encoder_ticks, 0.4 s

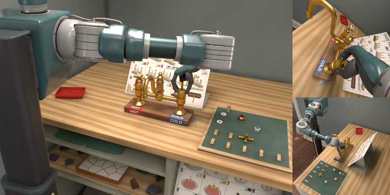R joints 76 79 -91 85 126 -65 -81, 465 -384 1003, 0 0 -100, 27 96 0, 29, tips 16 25 124, 24 69 125, 5 69 125, -10 43 56, -22 42 51. Torso joints 804. Base. Camera -636 -498 1512, 87 22 -45, 25 -97 2
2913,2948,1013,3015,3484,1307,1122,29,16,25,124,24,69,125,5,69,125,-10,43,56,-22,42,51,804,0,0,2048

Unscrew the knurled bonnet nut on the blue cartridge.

2936,2774,1018,2833,3419,940,666,14,16,58,112,22,55,121,6,54,120,-11,43,55,-22,42,51,805,0,0,2048
